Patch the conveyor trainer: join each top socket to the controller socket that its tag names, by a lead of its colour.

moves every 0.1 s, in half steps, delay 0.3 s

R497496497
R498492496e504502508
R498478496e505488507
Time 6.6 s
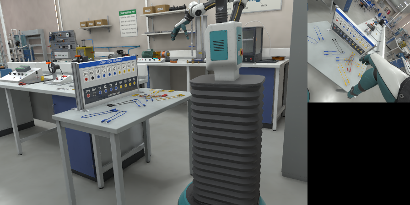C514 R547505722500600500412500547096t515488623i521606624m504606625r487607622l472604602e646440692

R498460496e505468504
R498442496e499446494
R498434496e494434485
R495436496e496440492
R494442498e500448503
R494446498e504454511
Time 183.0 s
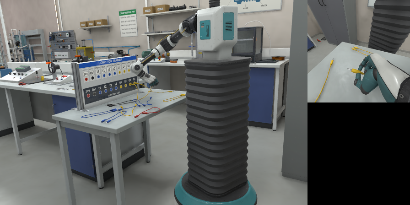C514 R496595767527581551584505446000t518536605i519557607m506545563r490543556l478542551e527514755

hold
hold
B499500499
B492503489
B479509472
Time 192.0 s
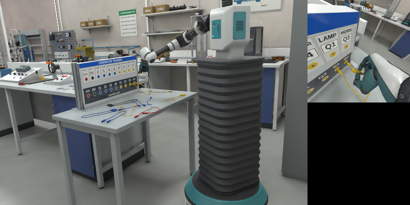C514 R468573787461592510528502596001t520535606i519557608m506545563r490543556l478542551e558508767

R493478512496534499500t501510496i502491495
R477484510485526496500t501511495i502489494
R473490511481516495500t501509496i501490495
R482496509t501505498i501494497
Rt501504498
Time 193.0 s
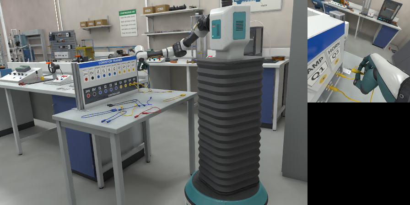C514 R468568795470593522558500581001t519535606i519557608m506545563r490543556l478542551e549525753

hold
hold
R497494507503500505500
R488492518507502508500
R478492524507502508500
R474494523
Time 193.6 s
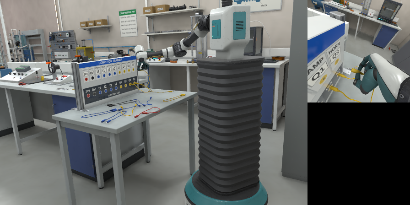C514 R468568795470593522558500581001t519535606i519557608m506545563r490543556l478542551e549525753

R476496517
R480496512
R491496505
hold
hold
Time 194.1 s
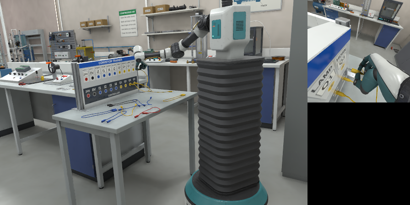C514 R463567801466591525559500581001t519535606i519557608m506545563r490543556l478542551e544527748

hold
hold
hold
hold
hold
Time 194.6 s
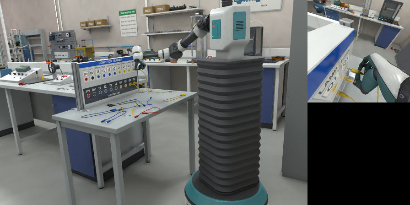C514 R462568802466591525559500581001t519535606i519557608m506545563r490543556l478542551e541527745

R502496501
R499496504
R495496506
R493496505
R496496502
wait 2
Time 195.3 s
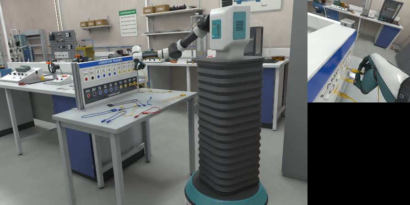C514 R460568803466591525559500581001t519535606i519557608m506545563r490543556l478542551e540527744

hold
R501496498
hold
R500496500
R499496502
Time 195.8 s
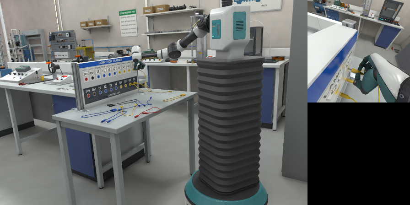C514 R460568803466591525559500581001t519535606i519557608m506545563r490543556l478542551e539526743

R495496503
R495496503t501506498i501493496
R493496502t501508497i501492495
R495496503t501509496i501491494
Rt502510496i502490494
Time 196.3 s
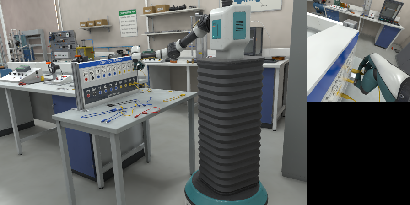C514 R459568804466591525559500581001t519535606i519557608m506545563r490543556l478542551e537526742

Rt502511495i502489494
Ri503489493
hold
hold
R498496499t504518489i504483488m500500501r500500501l500500501
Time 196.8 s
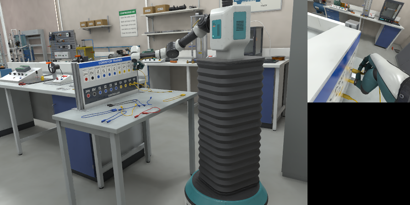C514 R458568804466591525559500581000t518536606i519557608m506545563r490543556l478542551e535525740

R497496500t505525483i506477482
R493494502t505526482i506476481
R491492505m500500499r500500499l501500500
R487492507i506476480
R485492509
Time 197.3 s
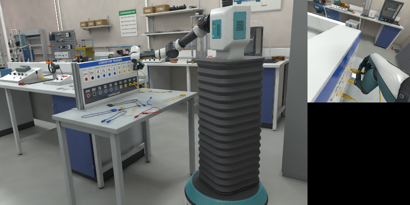C514 R458568805466591525559500581000t518536605i519557607m506545564r490543557l478542552e534525739

R488492508
R488492508
R487492510
Rt505525482i506475480
R488492508
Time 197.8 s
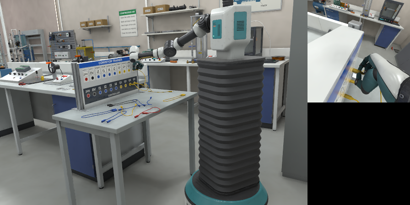C514 R456568805467591525559500580000t516537605i518557608m506545563r490543556l478542551e529522736

R489492507
hold
hold
R497494503
R504494501
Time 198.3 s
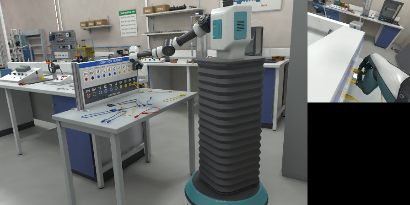C514 R456568806466591525560500580000t513538605i518557608m506545563r490543556l478542551e527520734

R510496498
R514496496
R512496494
hold
hold
hold
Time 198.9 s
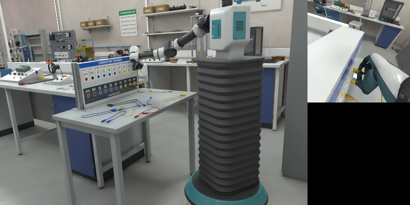C514 R456568805466590525559500581000t515537605i519557608m506545563r490543556l478542551e532524738

Rt503514492i503486491
R508496499t499500500i500499500
Rt500498500i500502500
R510496498t500496500i500504500
R509492495t501495500i499507500m500499503r500499502l500499501
R508486496t501494500i499506499m500499507r500497503l500498505
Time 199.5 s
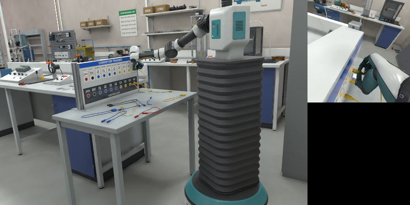C514 R456567805466591525559500581000t515536606i518557608m506545563r490543556l478542551e533524738

R509476495t502496501i500503500m500499509r500498506l500499503
R512468492t502500501r500499503l501498504
R524460483507498495500i500499500m500500505r500500502l501498503
R534454471514494488500r500500502
R543448447521486481500l500500502
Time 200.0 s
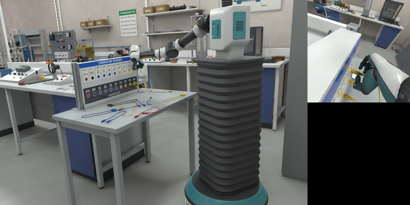C514 R458565805466591525559500581010t517529606i518564608m506543570r490540560l478540555e534524740

R545448426519478477500r500500502
R547468410513472472500r500500502l500500501
R546496408504470470500r500500502l500500502
R544522417495470468500r500500502
R538534433492472468500r500500502
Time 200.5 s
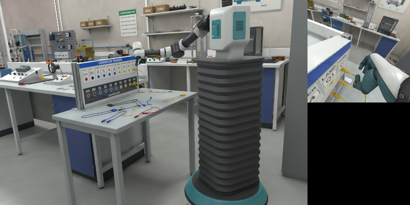C514 R466555794474591533549483585008t518531607i518564608m506543574r490540563l478539558e545526750

R537532458494474467500
R535522482495474465500
R533512501496474463500
R529506508496476463500
R525506507493476464500
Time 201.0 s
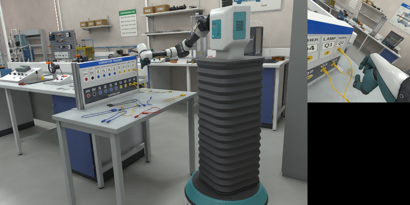C514 R476561779491596527523475594008t518531607i518564608m506543574r490540566l478539560e554527755

R522506502490478464500
R519508495486478466500
R519512489485478467500
R519512482482478468500
R520512478480478468500
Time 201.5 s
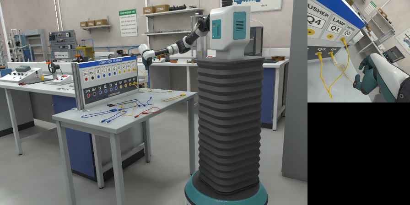C514 R483564780515596523496477597008t518531607i518564608m506543574r490540566l478539560e557520761

R520512475478478470500
R520514475478478470500
R521512474478478470500
R523512472477478471500
R524510470477478471500
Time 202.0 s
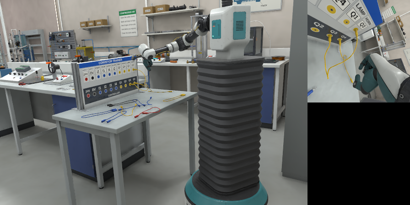C514 R488567776536592513474496597008t518531607i518564608m506543574r490540566l478539560e557515763

R525512469474478471500
R525510469473478473500
R525510469474478474500
R527508470474478474500
R528512469472478475500
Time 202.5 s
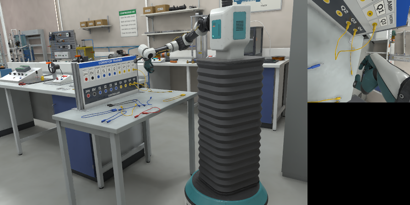C514 R494571769556583505460523589008t518531607i518564608m506543574r490540566l478539560e556514764

R527510470470478476500
R527510470472478477500
R525510469471478479500
R528510469471476479500
R528510469468478479500
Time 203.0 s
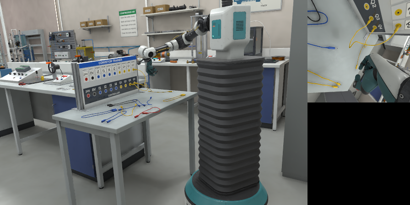C514 R501573762572570500452550572008t518531607i518564608m506543574r490540566l478539560e556512764

R528510469467478481500
R526510467467480484500
R528512469467480484500
R527512470466480485500
R525510472467480486500
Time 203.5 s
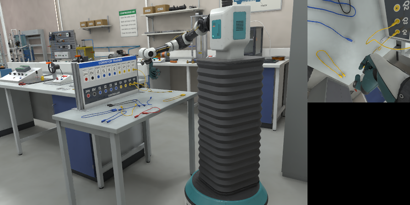C514 R507576756582557498451572550008t518531607i518564608m506543574r490540566l478539560e556512765

R521508474472484490500
R518506478478488492500
hold
hold
hold
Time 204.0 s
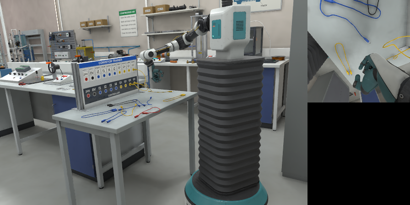C514 R513579749589546499455587519008t518531607i518564608m506543574r490540566l478539560e557512765

R501496498500500500500
hold
B499498502
B495494507
B491487514
B486480521
B483474527
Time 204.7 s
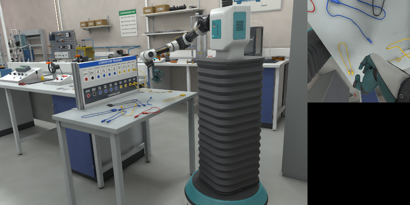C514 R514579748589545499456589515008t518531607i518564608m506543574r490540566l478539560e557513765

B481471531
R503498500 B480470532
B481472531
B483474528
B486478524
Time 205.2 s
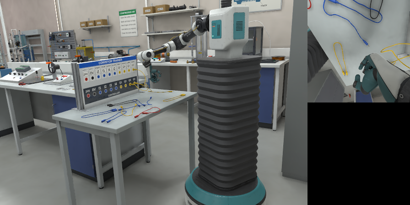C514 R508580754589545507455589511008t518531607i518564608m506543574r490540566l478539560e551513772

B489484517
B494491510
hold
hold
hold
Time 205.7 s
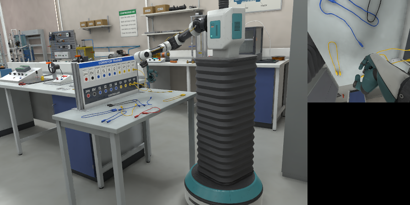C514 R502580758588545514454589507008t518531607i518564608m506543574r490540566l478539560e542513781

hold
hold
R507500501496494499500
R512502494493486497500
R519504492487476494500
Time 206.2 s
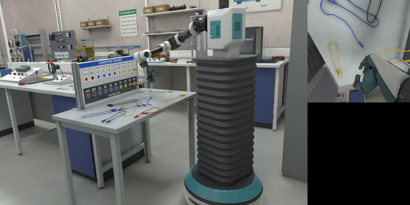C514 R502579757588545515454589507008t518531607i518564608m506543574r490540566l478539560e541513782

R523506490483472492500
R526506490479468491500
R527508489479466491500
R527510489478464492500
R529510490476466491500
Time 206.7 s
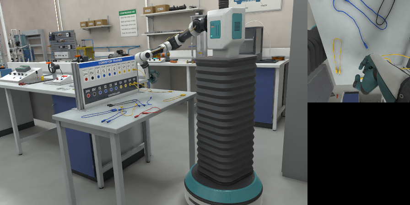C514 R505581757587543524458590492008t518531607i518564608m506543574r490540566l478539560e542513782

R529508490478466490500
R528508491478466490500
R528508491476466491500
R529508493476466491500
R529508493478468492500
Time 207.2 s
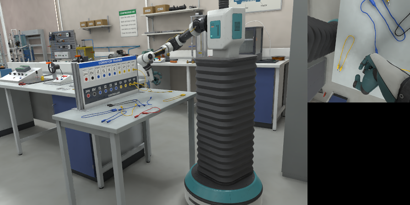C514 R511584755581542541471589465008t518531607i518564608m506543574r490540566l478539560e544515782

R530510491476468491500
R528508491476468491500
R528508491476466491500
R529508493476466491500
R529510493475468490500
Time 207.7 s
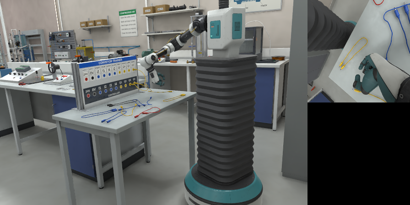C514 R517587754571546553491582443008t518531607i518564608m506543574r490540566l478539560e546516783

R529510493475468490500
R529510493473468491500
R529508493475468493500
R528508494475470493500
R531510494475470490500
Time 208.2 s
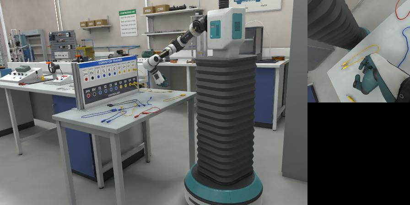C514 R523590753559552561515568428008t518531607i518564608m506543574r490540566l478539560e549518784

R531510494472470490500
R531512494472470490500
R531510497473468491500
R531512497473470491500
R531512497472470493500
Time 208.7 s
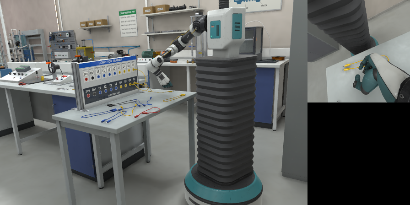C514 R530593753547562562538549422008t518531607i518564608m506543574r490540566l478539560e551518785

R532514495471472492500
R534514496471472492500
R535516498469472491500
R537518499468474492500
R541526500468476492500
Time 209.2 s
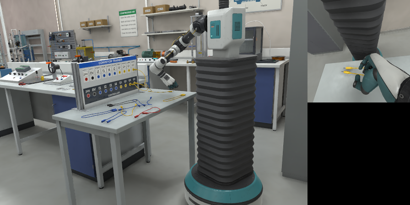C514 R537597752537573557560528425008t518531607i518564608m506543574r490540566l478539560e554518786

R542532503469480493500
R539536506473486496500
R532534511478492498500
R521524506486496499500
R509510502494498501500
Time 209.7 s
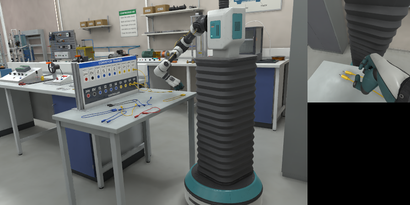C514 R546604752532584544575506434008t518531607i518564608m506543574r490540566l478539560e559520788

hold
hold
hold
hold
hold
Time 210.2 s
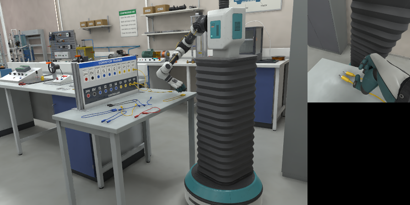C514 R549609753531588537577500436008t518531607i518564608m506543574r490540566l478539560e563521788

R495498496
hold
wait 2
R511500512496500502500
R523504526493500505500
R535508543491500508500
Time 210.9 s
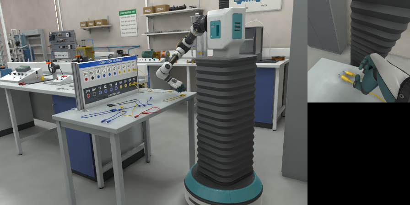C514 R549609753531587538577500436008t518531607i518564608m506543574r490540566l478539560e563521788

R538512546490502510500
R538516546490502510500
R536520544491500508500
R533526539495500503500
R528530533
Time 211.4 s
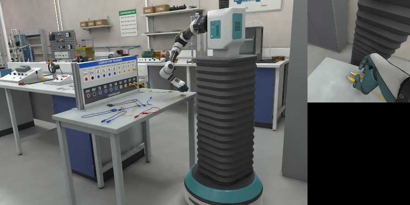C514 R555611761526591532577500436008t518531607i518564608m506543574r490540566l478539560e558508792

R519532521
R512526510
R503516497
R492504488
R481500479
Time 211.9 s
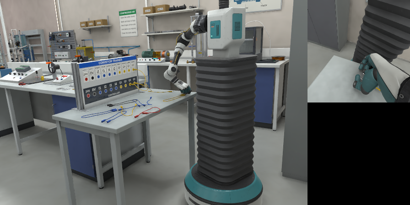C514 R561619769524593529577500436008t518531607i518564608m506543574r490540566l478539560e562507794

R477500474
R474500471
R475500470t499500500
R474500471m500500501
R475500470
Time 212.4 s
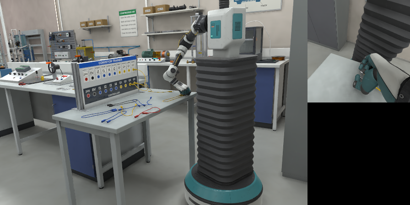C514 R559620766524593528577500436008t518531607i518564608m507543574r490540565l478539560e567514793

R474500469
R475500470t498500500i500499500m499501502
R479498475
R485498480m499500500
R492500491505500497500m500500499
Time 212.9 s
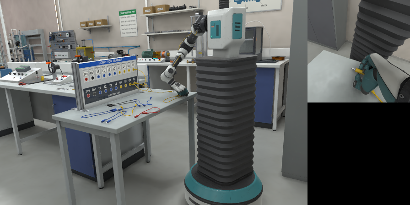C514 R553620759524593529577500436007t518531606i518563608m507543574r490540566l478539560e568521790

R501502498510500490500
R503504503514500488500t499499501
R502504501514500488500
R502504501
R502504501505500497500t500498502
